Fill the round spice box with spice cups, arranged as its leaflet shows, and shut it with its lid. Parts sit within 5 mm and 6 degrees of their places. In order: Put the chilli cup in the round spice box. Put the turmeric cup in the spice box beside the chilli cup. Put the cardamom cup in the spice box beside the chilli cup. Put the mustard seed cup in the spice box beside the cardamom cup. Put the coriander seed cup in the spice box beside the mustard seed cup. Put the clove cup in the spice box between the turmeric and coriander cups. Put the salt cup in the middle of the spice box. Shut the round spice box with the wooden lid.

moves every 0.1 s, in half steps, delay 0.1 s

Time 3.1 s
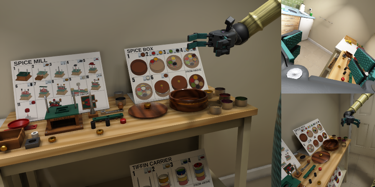C518 R548531459421507439438487577112e683460452

hold
B500500504
B500500514
B500500527
R494500499 B500500540
B500500552
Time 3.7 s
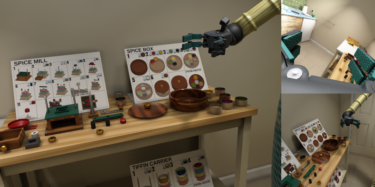C518 R541531456425507434434487574112e679460455

B500500562
B500500569
B500500574
R499500498 B500500576
B500500575
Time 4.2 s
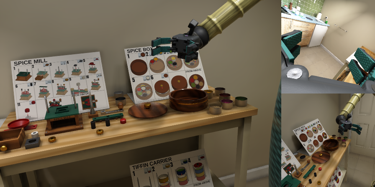C518 R511531435446507416416487553112e642460472

R499500498 B500500572
B500500567
B500500558
B500500548
R503500501 B500500536
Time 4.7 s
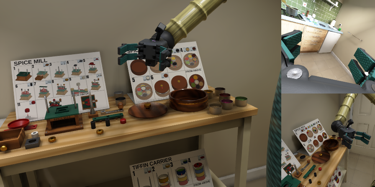C518 R492531413465507407407487534112e614460477

B500500522
R504498502
R504498502
hold
hold
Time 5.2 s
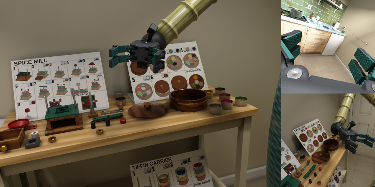C518 R488531407470507405405487529112e604460478

hold
hold
R503500501500500500496
R509504511501504497500
R521510522502508496495
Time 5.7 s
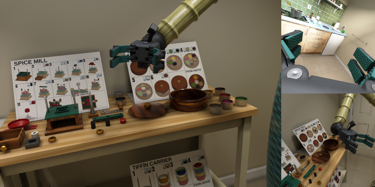C518 R489532408469507405405487530108e606459478

R541520545505514492500
R558530563505518490497
R567534573506522487500
R570536574506524484496e590478491
R570536574508526483500
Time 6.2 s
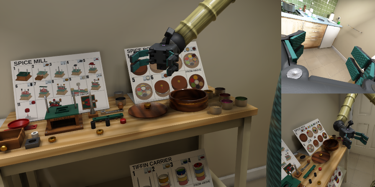C518 R502539423456514411410494544100e621458480

R569536572510526482497
R569536577510528482500
R569536577510528482497
R569536577510528482500
R566536576509528480496e560474463
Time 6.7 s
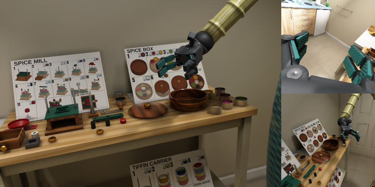C518 R521549443438528427424503565092e645453476

R568536578509528480500e552472459
R568536578509528480497e546472458
R568536578510528482500e540474459
R567536580510530479496e532474458
R567536580510530479500e525474458
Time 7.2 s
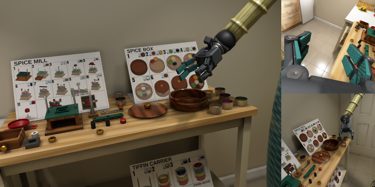C518 R540558464427544447445509583082e661448467

R567536580509530480497e517474460
R569536579509528480500e508476464
R568536582509530480497e503476467
R567536580510530482500
R568536582511528481496
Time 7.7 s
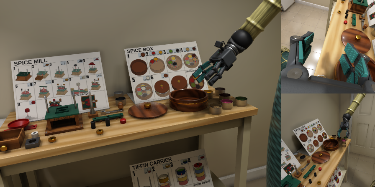C518 R558568486425559472472510595074e666443459

R568536582509528480500
R566536583509528480497
R566536583510528482500
R568534582508526483500
R565532577506524484500
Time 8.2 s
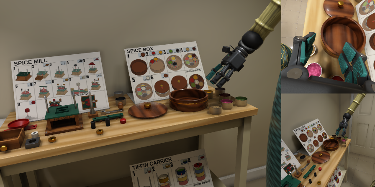C518 R578579510431573496500505600066e665441456

R557530573507522486500
R539522553507516488500
R526512533505510492500
R512504514
R503500505501502497500
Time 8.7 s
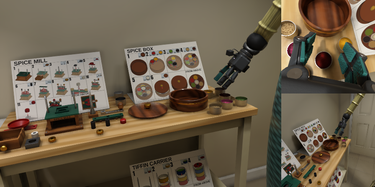C518 R588584522438578507512500599066e663441458

hold
hold
hold
hold
R497498499
hold
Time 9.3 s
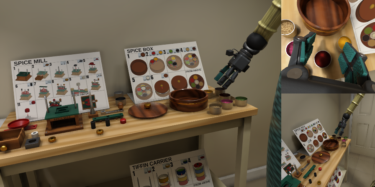C518 R588584522438578507512500599066e662441458

hold
R499500498
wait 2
R509526499
R515550497
R513552498
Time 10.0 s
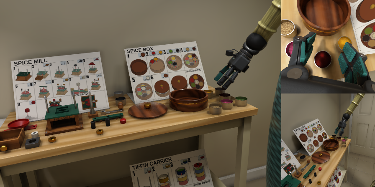C518 R589586522438578508512500599066e663442459

R506536501
R499520498
R498510497
hold
hold
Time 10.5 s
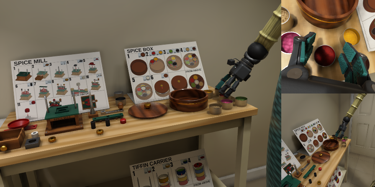C518 R590595522438578507512500599067e669449466

R499500498500500500483
hold
hold
hold
hold
R500498500500500500494
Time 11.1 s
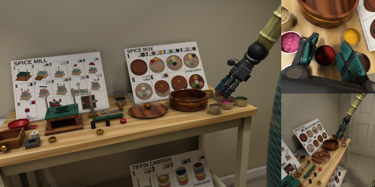C518 R591595522438578507512500599054e669449466

hold
hold
hold
R497486499
R496470498500502500500
R485448495502508499500
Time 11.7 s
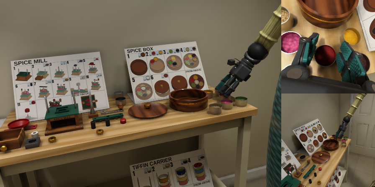C518 R591594522438578507512500599053e668449466

R470432491502512499500
R447428489500514500500
R428440485500516500500
R417458483500516500500
R414472482500516500500
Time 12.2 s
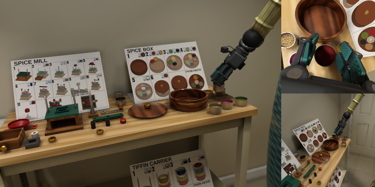C518 R578577519440579516525500597053e656436452

R417490483501516502500
R425506484501512502500
R450514490499508503500
R472514494498504501500
R488506496
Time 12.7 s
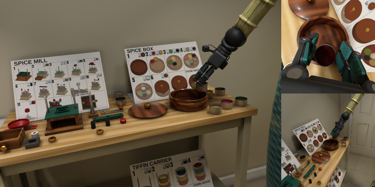C518 R560577516442579522535500594053e654438456

hold
R499500498
hold
R500502500
R500510500
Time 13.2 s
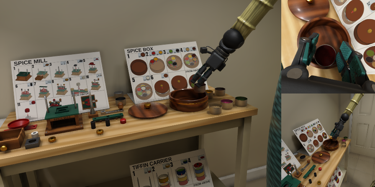C518 R559578515442579522536500593053e654439458

R501520502
R502530503501502502500
R501534502
R502538499
R502540499
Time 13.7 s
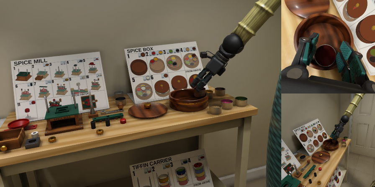C518 R559584516442578523536500593053e664448467

R502534499
R502522499500500500510
R502510499500500500503
hold
hold
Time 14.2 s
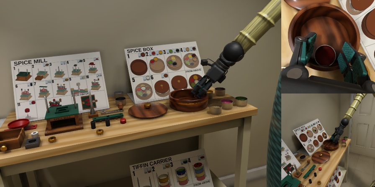C518 R559591516442578523536500593062e672460476

hold
hold
R499500498
hold
hold
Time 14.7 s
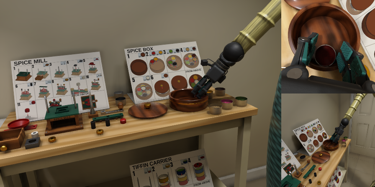C518 R559592516442578523536500593056e672460476

hold
R499486498
R500472500500502500500
R499466503500514500500
R503470508500526500510
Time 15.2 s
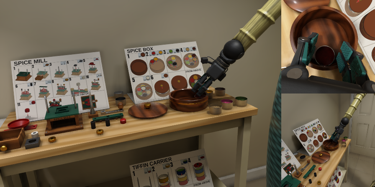C518 R559588516442578524538500593056e670456473

R512478514500534500500
R513482520500536500500
R513484520500536500500
R511488521502536499500
R515492523502538499500
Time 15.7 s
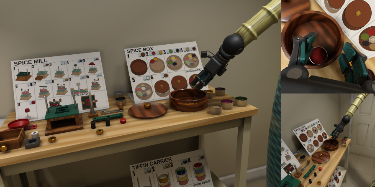C518 R562583520452578540565500576066e681462474

R516496525500536500500
R515496523501536502500
R514498522501536502500
R514500522500536500500
R515502523502536499500
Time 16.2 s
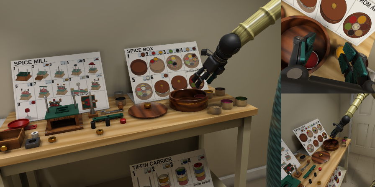C518 R567582527470578555588500547066e681466478

R514502522502536499500
R516504521500538500500
R516506521500538500500
R514506522500536500500
R514508522500536500500
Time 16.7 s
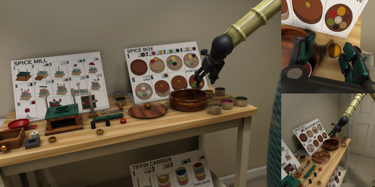C518 R571583533488578562598500518066e673465480

R516510521502536499500
R516510521502536499500
R515512519500536500500
R515512519500534500500
R513512516499530498500
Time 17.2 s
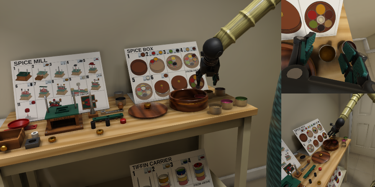C518 R575586539509577563599501485066e663465483

R508508512500522500500
R504508507500514500500
hold
hold
hold
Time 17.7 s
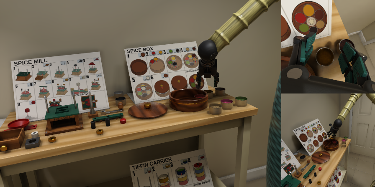C518 R577588541518578560596500471067e657465485

R503510498
R505524497
R503530498
R502526499
R501518497
R499510498
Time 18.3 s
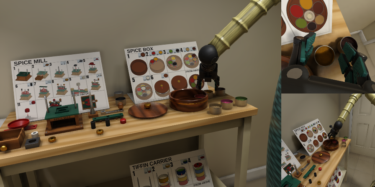C518 R578594541518578560596500471067e655468488

R500504500
hold
R499500498500502500483
hold
hold
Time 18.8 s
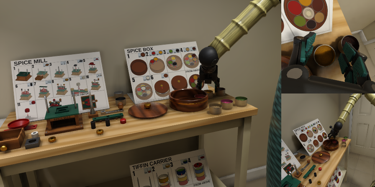C518 R578595541519578560595500470054e654469488

hold
hold
R500500500500500500495
hold
hold
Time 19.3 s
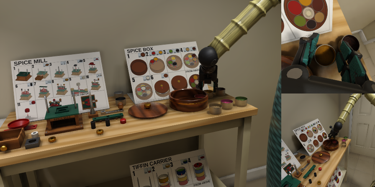C518 R578595541519578560595500470052e654469488

R500486500
R499468498500498500500
R497442495500494500500
R491422487502488499500
R474422467502478499500
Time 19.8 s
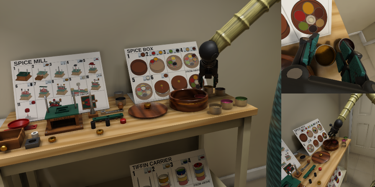C518 R577586540517578561596500473052e658466485

R456436447500472500500
R443458432500468500500
R438476423500466500500
R434492421500464500500
R435506423500464500500
